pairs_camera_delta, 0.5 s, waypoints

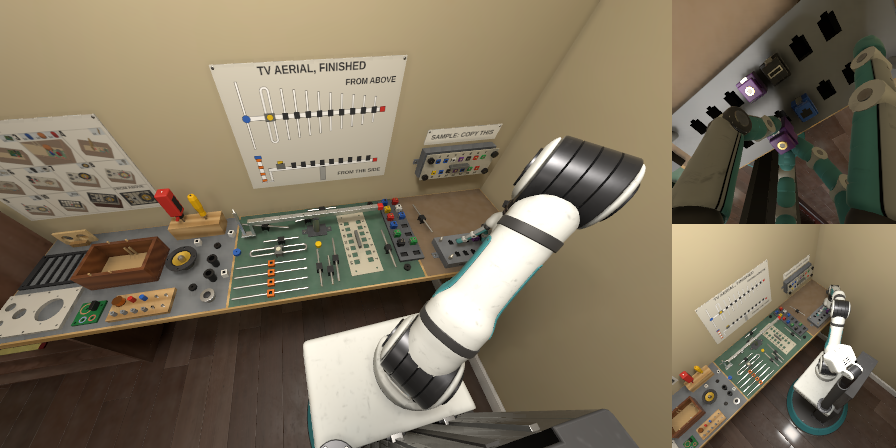R 549 74 825, 0 64 77, 16 75 -64, 19, tips 0 -18 145, 96 -31 142, 7 15 144, -7 15 144, -95 -31 143. Base. Camera 758, 0 -64 -77

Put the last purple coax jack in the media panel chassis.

position x=-1 y=+5 z=+6 rotation rx=+0.4 ry=-1.5 rz=+0.6 grip=+4 thumb thumb_x=+0 thumb_y=+37 thumb_z=-32 index index_x=+0 index_y=+0 index_z=+0 middle middle_x=+3 middle_y=-32 middle_z=-18 ring ring_x=-2 ring_y=-33 ring_z=-20 little little_x=-6 little_y=-2 little_z=-4 | base forward=+0 left=+0 turn_left=+0.0
